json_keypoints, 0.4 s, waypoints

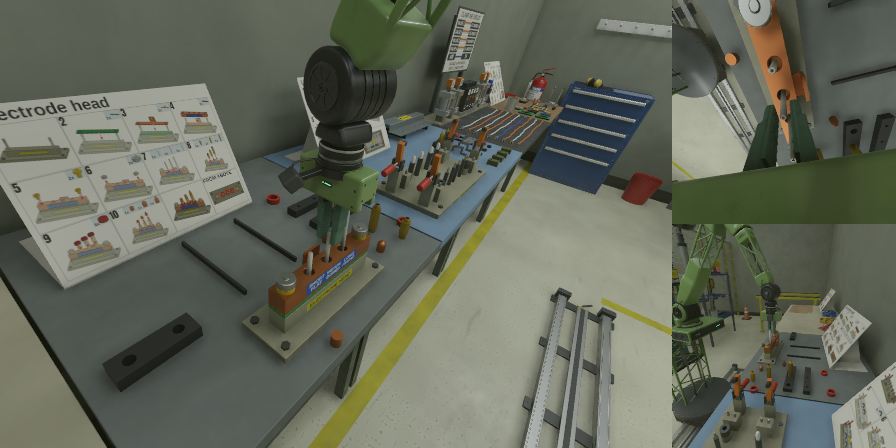R 729 -20 128, 0 0 -100, 99 12 0, 17. Base. Camera 444 304 446, 54 -64 -55, -71 -70 12
{"arm": {"points": [728.4, -20.0, 248.1, 710.5, -21.8, 128.0, 746.9, -17.3, 128.1]}, "base": [0.0, 0.0, 0.000]}

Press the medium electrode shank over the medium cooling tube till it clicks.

{"arm": {"points": [735.2, -42.1, 291.2, 717.4, -43.9, 171.1, 753.7, -39.3, 171.2]}, "base": [0.0, -0.1, 0.000]}
